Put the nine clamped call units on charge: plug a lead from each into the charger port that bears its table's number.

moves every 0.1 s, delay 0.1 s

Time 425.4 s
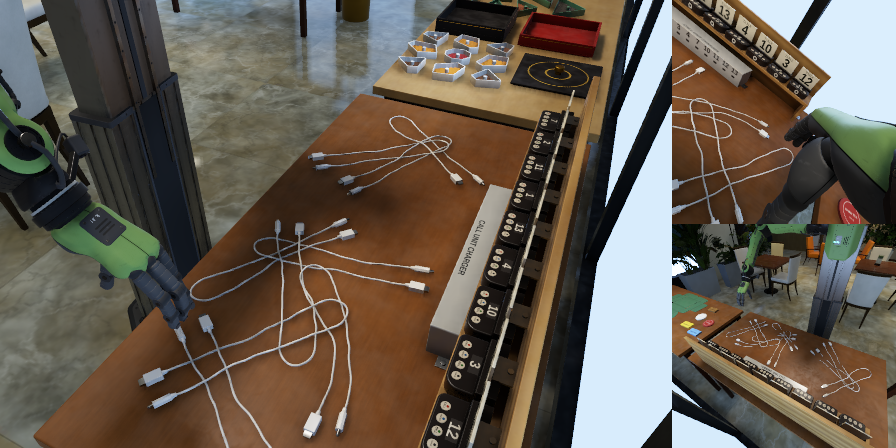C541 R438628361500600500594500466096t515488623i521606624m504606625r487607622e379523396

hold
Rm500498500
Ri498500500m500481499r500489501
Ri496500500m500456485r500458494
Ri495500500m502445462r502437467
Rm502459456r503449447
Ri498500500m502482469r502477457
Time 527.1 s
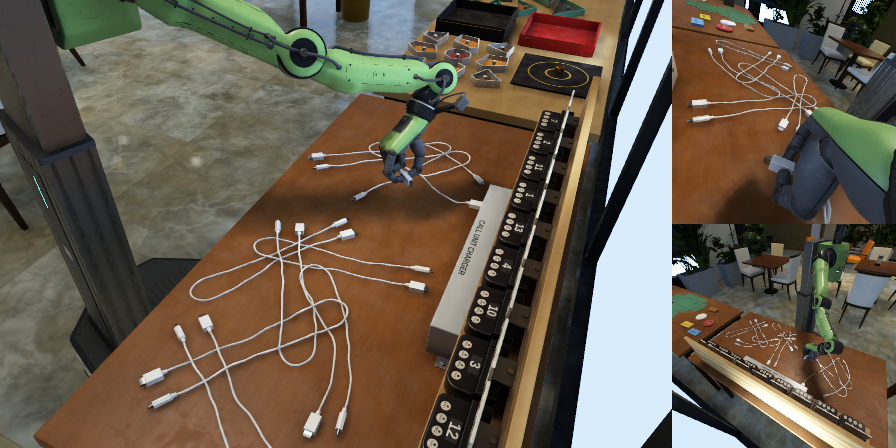C541 R536666474513596477411501454001t517534606i519556608m506544564r490543557e482604492

hold
hold
hold
hold
hold
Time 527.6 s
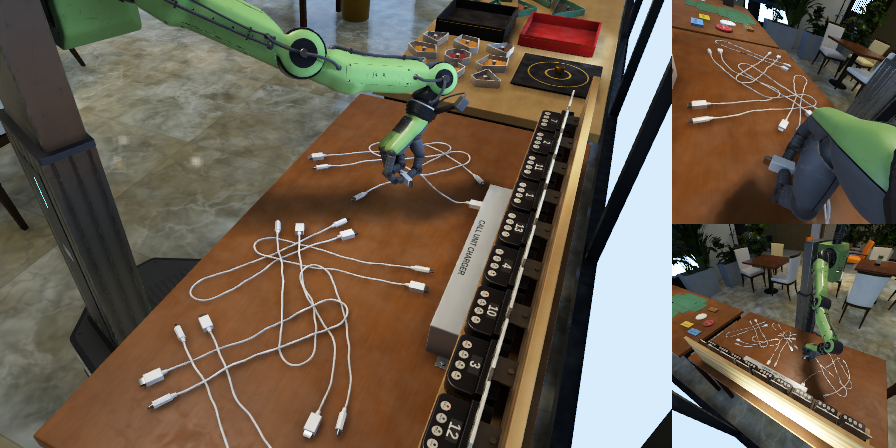C541 R535666473513596477411501454001t517535606i519556609m506545565r490543558e482604492

hold
R499512501500497499500
R499524501500494497500
R498530501499493497500
R499527501500493497500
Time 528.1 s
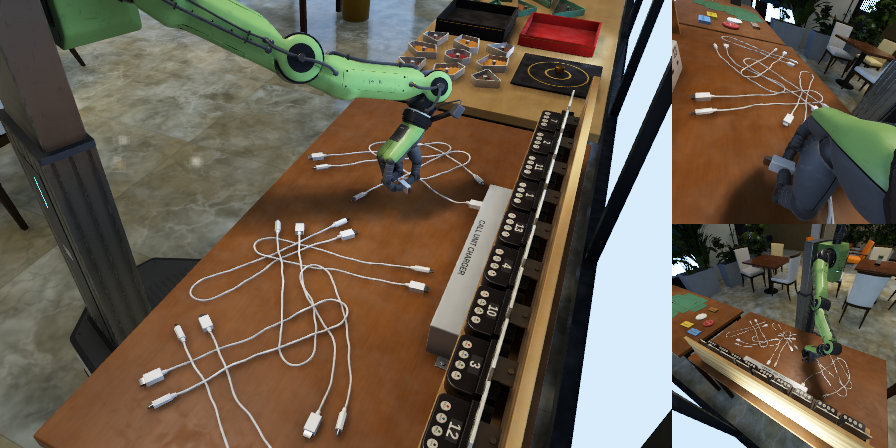C541 R535673473516596477414502449001t517535606i519556609m506545565r490543558e480607492

R499522501500495497500
R500517501501497497500
R500510501
hold
hold
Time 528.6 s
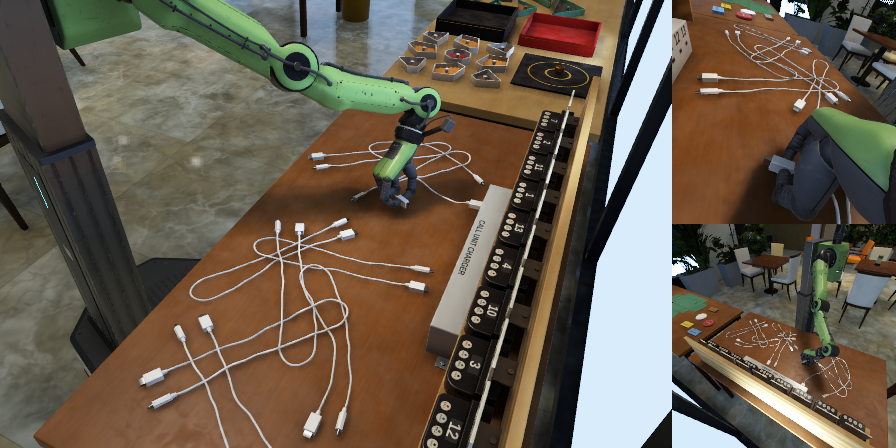C541 R535682474521595479417506444001t517535606i519556609m506545565r490543558e477611493

hold
hold
R500504500
R500508500501499499500
R500509500
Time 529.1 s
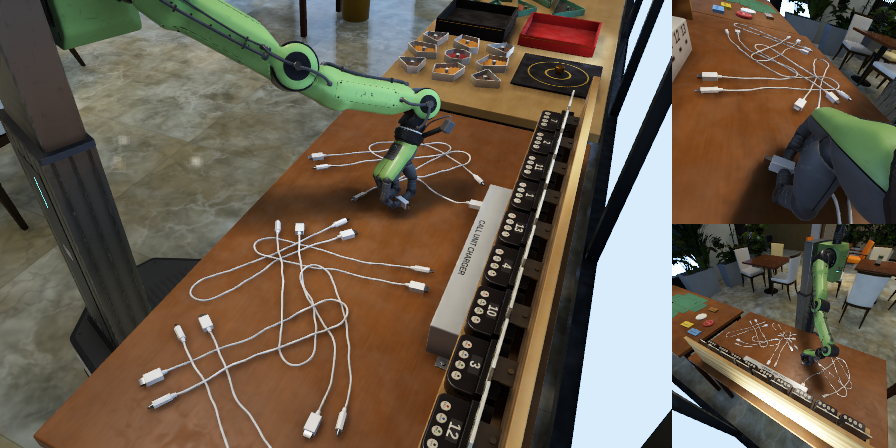C541 R535682474522595479417507444001t517535606i519556609m506545565r490543558e478611493

R500506500
R500504500500500499500
hold
hold
hold
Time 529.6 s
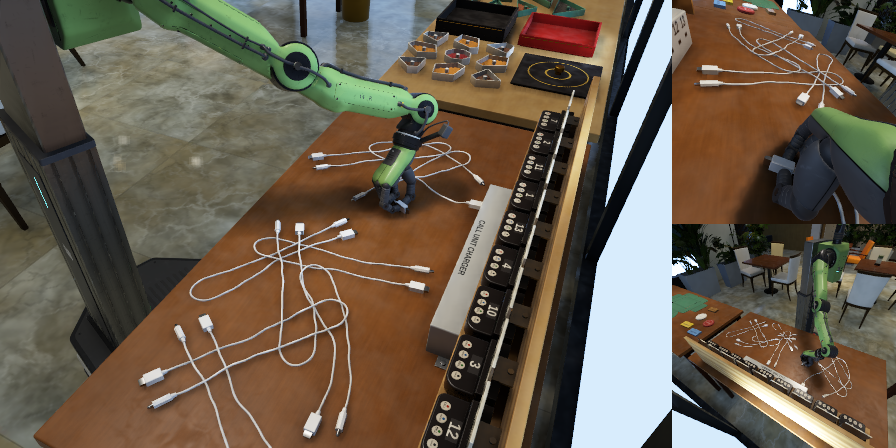C541 R535685474523595480418508443001t517535606i519556609m506545565r490543558e477611493

Rt500502499i500498499
Rt499500500i500499500
Rt500498500i500502500
Rt500497500i500503500
Rt501496500i500504500
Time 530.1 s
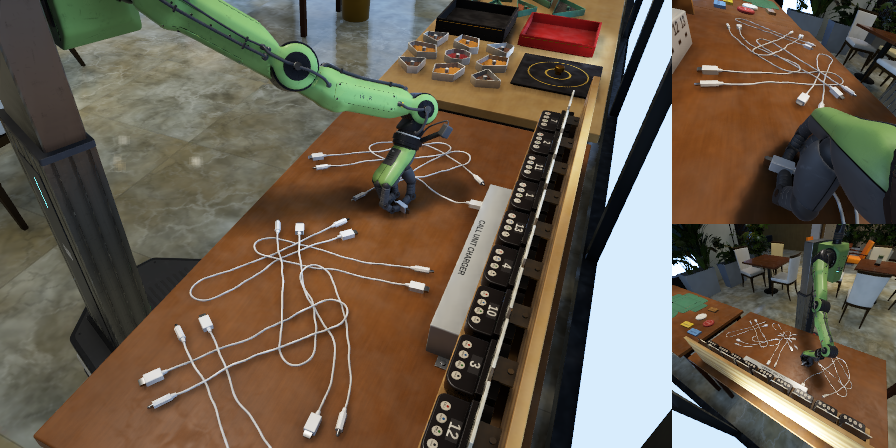C541 R535685474523595480418508443003t516533606i519558609m506545565r490543558e477611493

Rt500493501i499509500m500499502r500499502
Rt500495500i499509499m500499505r500499505
Ri499506499m500500506r500499505
Rm500500506r500499505
Rm500500504r500499504
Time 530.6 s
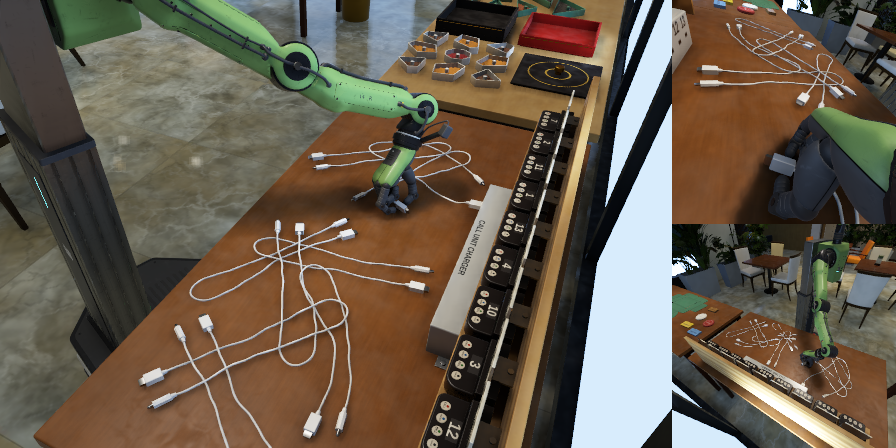C541 R535685474523595480418508443014t517526606i518568608m506544570r490542563e477611493

Rm500500503
hold
hold
hold
R500497500
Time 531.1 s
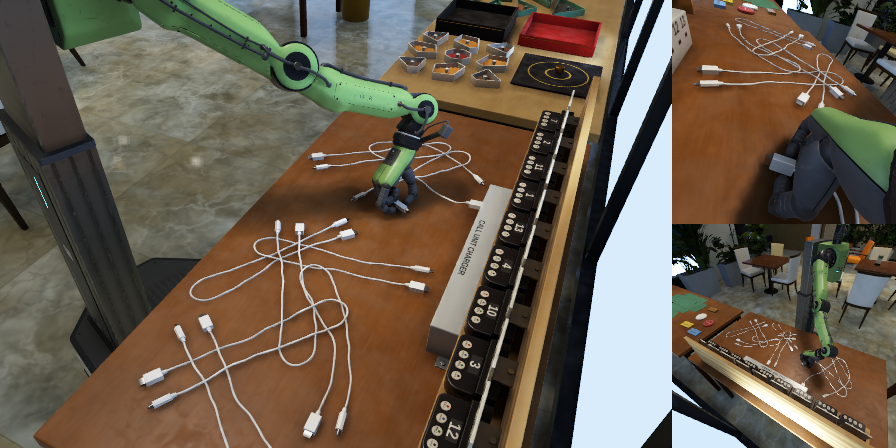C541 R535685474523595480418508443014t517526606i517568608m506544574r490541566e477611493

R500493500499500501500
R498486503498500502500
R495480507496500502500
R493477510497502504500
R492478511499505506500
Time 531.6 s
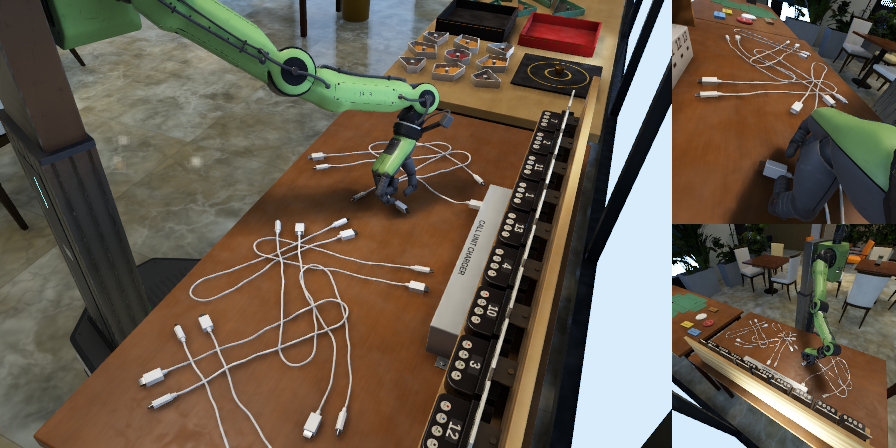C541 R534680475521595477418505443014t517526606i517568608m506544574r490541566e476613492

R494483509501505506500
R497492504501503504500
R499498501
hold
R499500500
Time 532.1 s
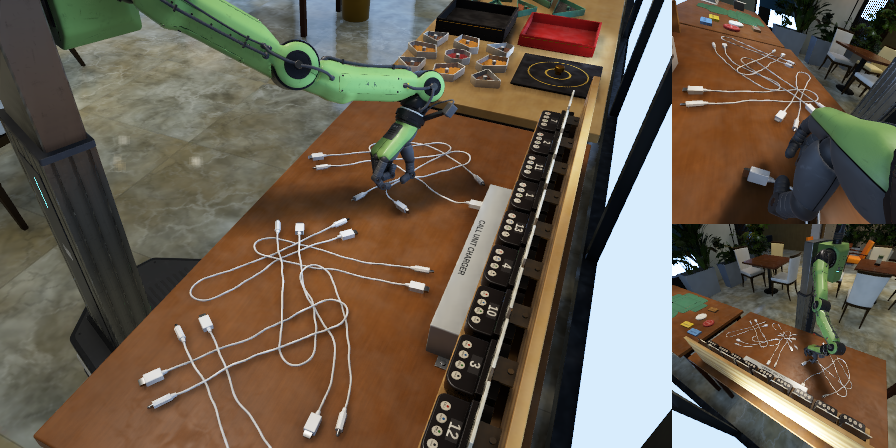C541 R532673478513596477415499448014t517526606i517568608m506544574r490541566e478611494

R501501500500499499500t501505500i500495500
R505504500501497498500
R508506499502496497500i501495500
R509506499503495497500i501495500
R510505499503495497500t500501500i501495500
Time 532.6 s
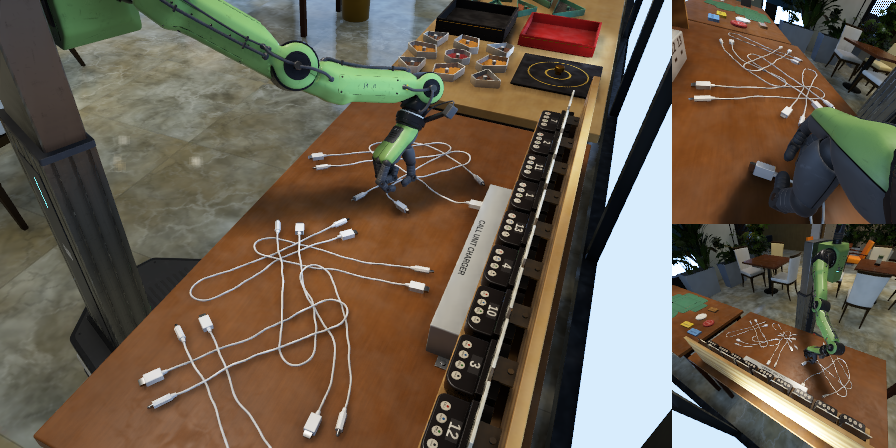C541 R534675478517596479417502444007t518531606i518563608m506544574r490541566e478611493

R509505499502495496500t500501500i500495500
R508507499502495496500t500503500i500496500
R507509499502495497500t500503500
R504509499502496498500t500504500
R500509499501497499500t500503500
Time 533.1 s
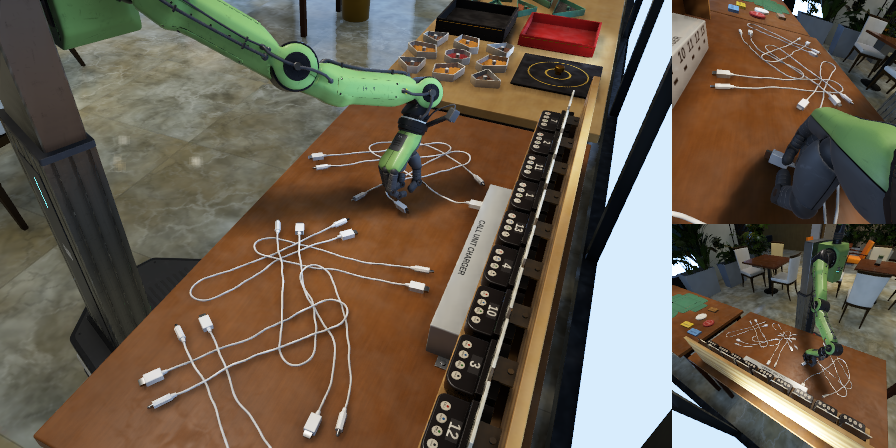C541 R539679478524596485422509437001t518534606i518557608m506544574r490541566e478611493

R497507498500498500500t500500499i500498499
R496505497499499501500t500502498i501496498m500500499r500500499
R496502496499500501500t500499500i500499500m500500501r500499500
R495502496498500501500t500502499i500498499m500500499r500500499
R495502496498500501500t500501501i499503502m500500501r500500501
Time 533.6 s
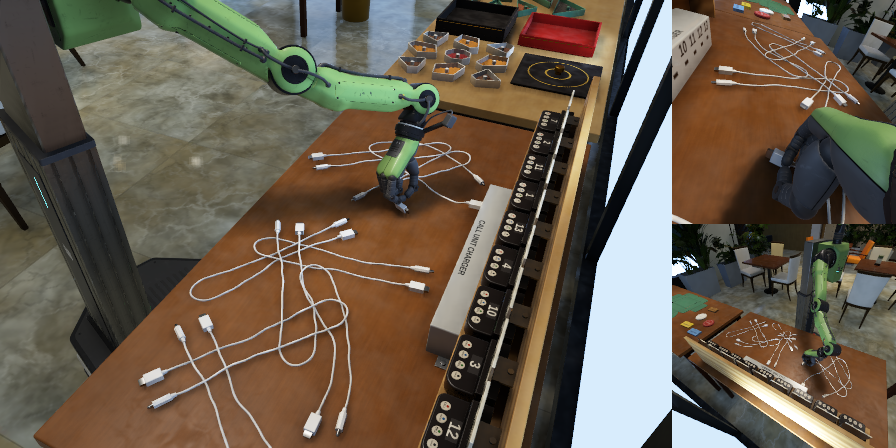C541 R537681476523596484424508436000t518536605i519553607m506544574r490540566e476613492

R495503496i499504502
R495503496499501501500
R495504496499501501500i499503502
R495502497498500501500i500501500
R494501497498500501500i500499499
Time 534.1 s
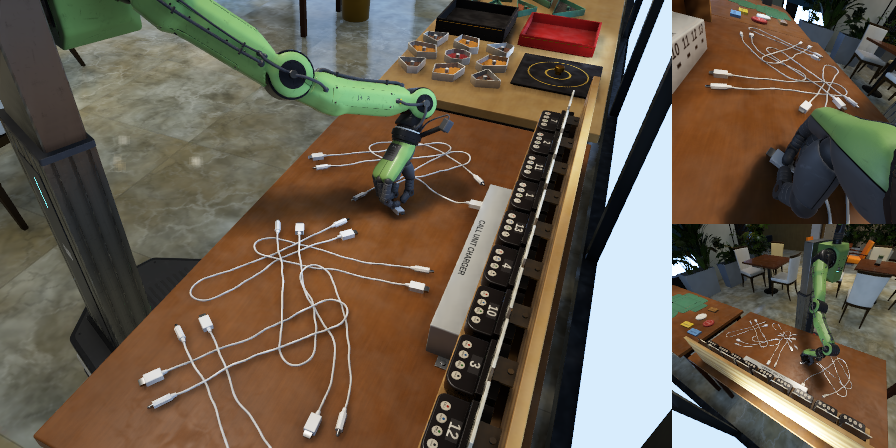C541 R535682474521596481423505436000t518538606i518557608m506544574r490540566e475614491

R494501496i500499499
R495501496499500501500
R496501496499500501500
hold
hold
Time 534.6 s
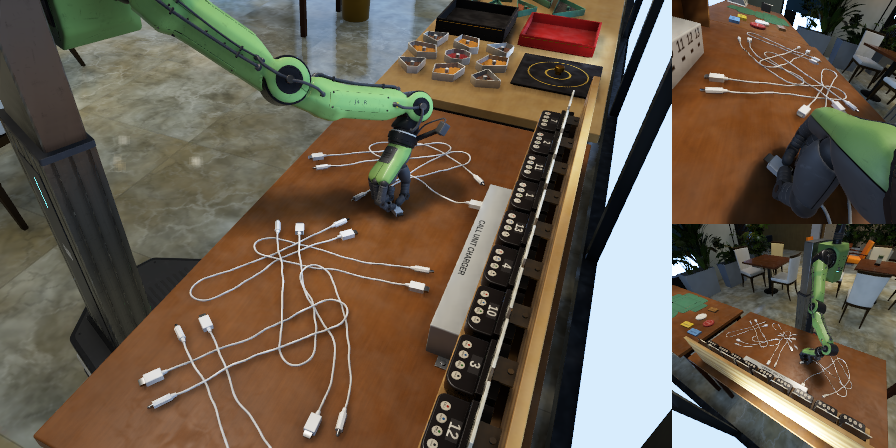C541 R532683472519596479423501436000t518538606i519556608m506544574r490540566e473617489

R499499501500500500500
hold
R500500500
R500501500t500494500i499505500
R500502500t500493501i499506500
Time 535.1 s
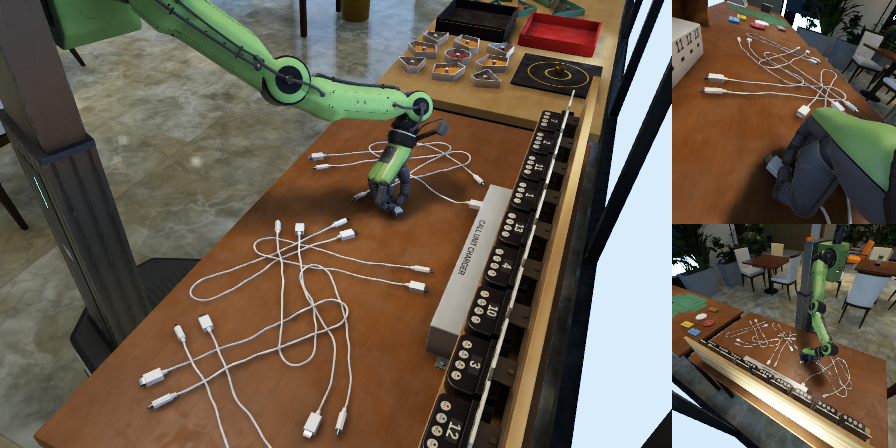C541 R532683472519596478423501436000t518538606i519557608m506544574r490540566e473617489

R499503501t500494500
R499503501
R499504501t499497501i500501500
R500504500t499497502
R500505500
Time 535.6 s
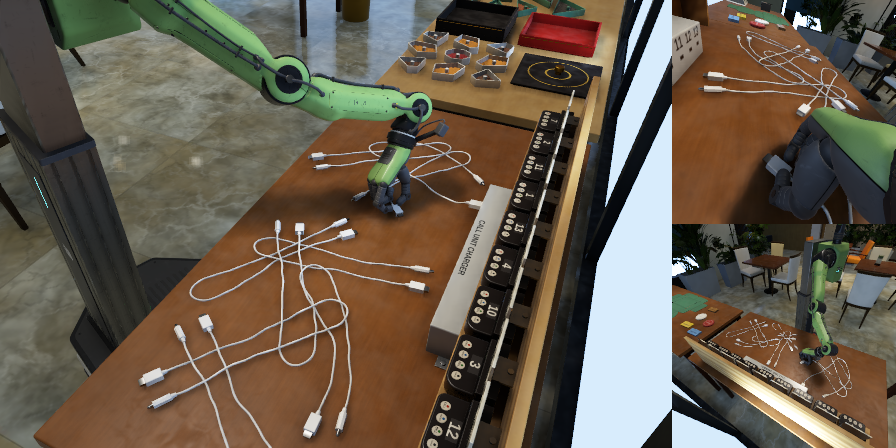C541 R532684472520596479423501436005t519533605i518562608m506544574r490540566e473617489

R499506500500500500500t498496503
R499506500
Rt498495504
Rt498494505
Rt497494505
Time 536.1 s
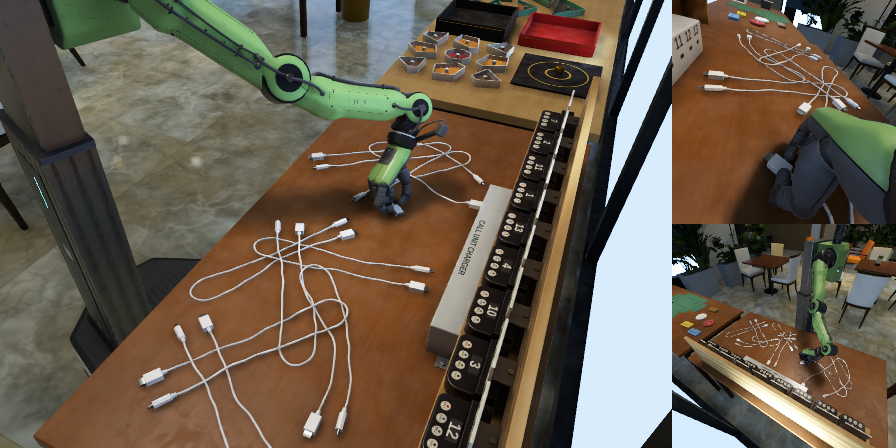C541 R532684472520596479423503436005t519533604i518563608m506544574r490540566e474616490

Rt497493505
Rt497491505i500502500
R500506500501499501500t497490506
R502506500501499500500
Rt497490505
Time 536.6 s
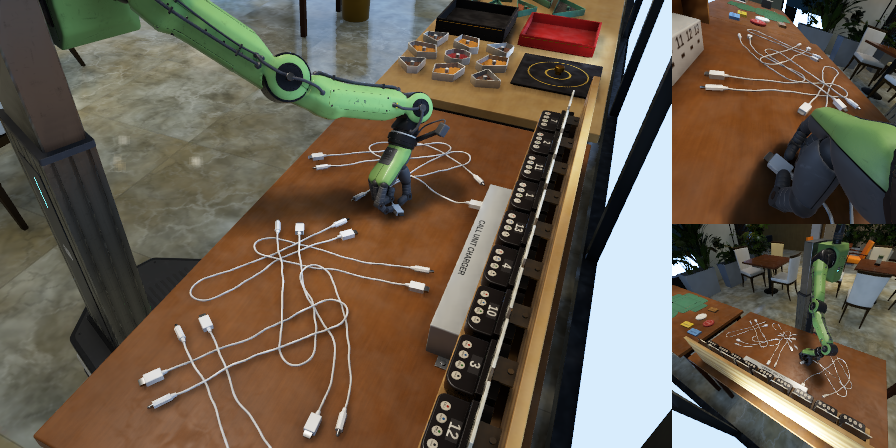C541 R533684473520596480423503436008t518531605i518564608m506544574r490540566e474616490

Rt497494504
Rt500502499
Rt501503499
R499501500t502504498
hold
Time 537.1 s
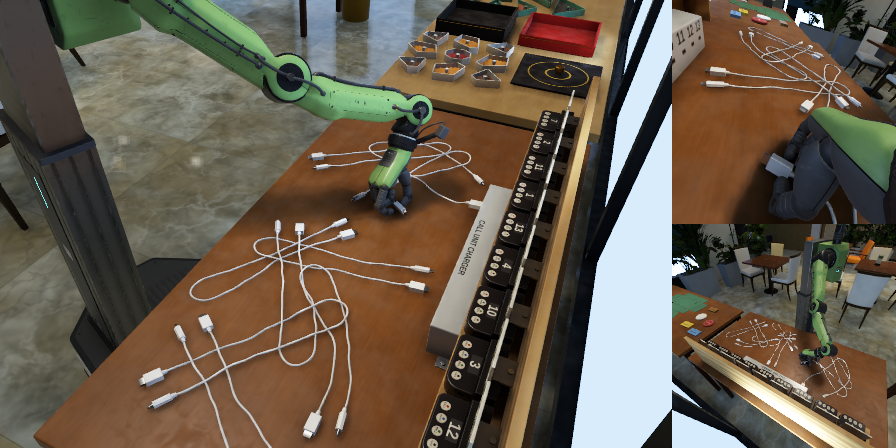C541 R533686473521596480424503436012t516527608i518565608m506544574r490540566e474616490

Rt501502499
hold
R500497500500501500500
R500493500500504501500
R500488500500506502500
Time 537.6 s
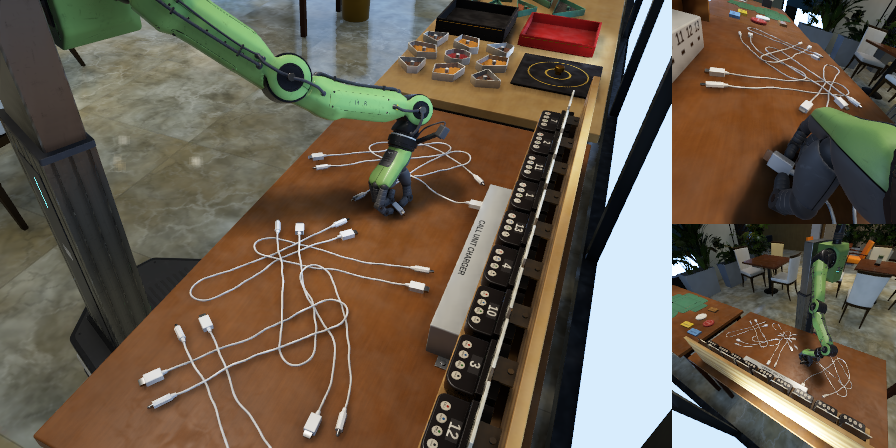C541 R533685473520596480423503436010t518529606i518565608m506544574r490540566e474616490

R501486500500506502500
R502488502500505501500
R505492504501503498500
R509495506502501497500
R510497507503500496500
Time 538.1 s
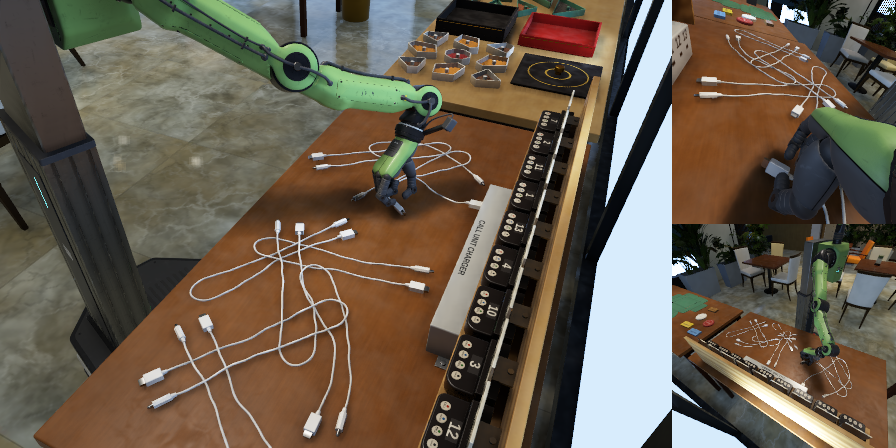C541 R534680473518596479418503443010t518529606i518565608m506544574r490540566e478611492

R509498507502500496500
hold
hold
hold
R501501501501500499500t500504500i500495500
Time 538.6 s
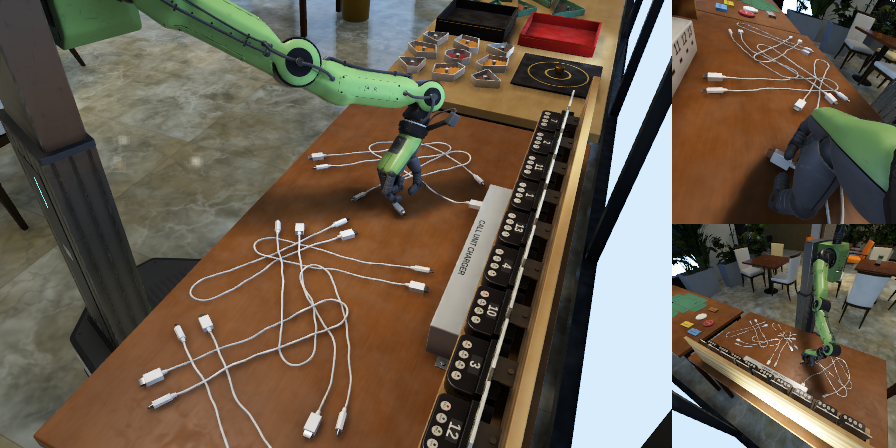C541 R537679476522596482418508443010t518529606i518565608m506544574r490540566e479609493

R502502502
R502503502i500495500
R501503501501499499500t500502500i501495500
R499504499t500502500
R498503499500500500500t500502500
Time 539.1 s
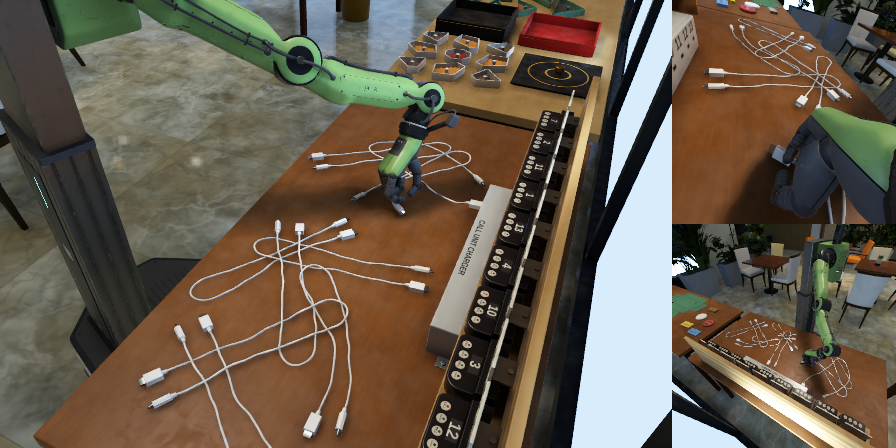C541 R538680476524596483419510443002t518534607i518558608m506544574r490540566e479608494

R496503498499500501500t500503500i500499500
R495502497499500501500t500499500
R494503497498501502500t500501499i500497499m500500499r500500499
R494504496t501504497i501495498m500500497r500500497
R494504497498501502500t501506496i501494497
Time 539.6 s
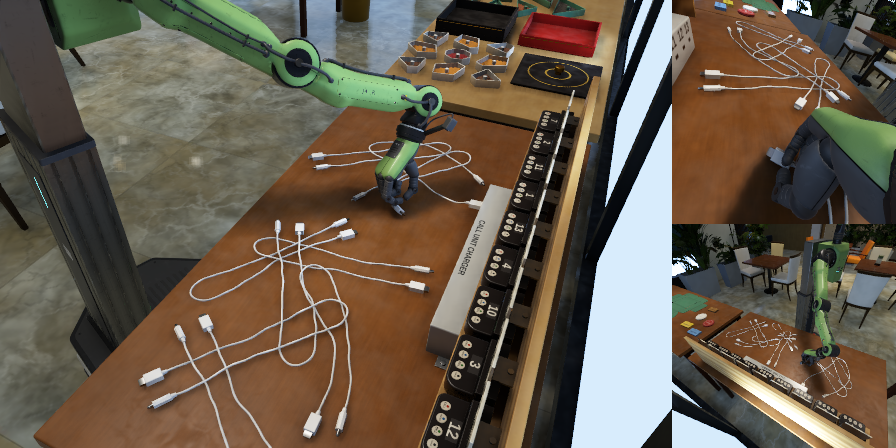C541 R536681475521596481418507443000t518536606i519554607m506544574r490540566e478610494

R494503497t500501501i499503501m500500501r500500501
R494502497498500502500i498506502
R494501496i499505502
R494501496498500502500
R494501496
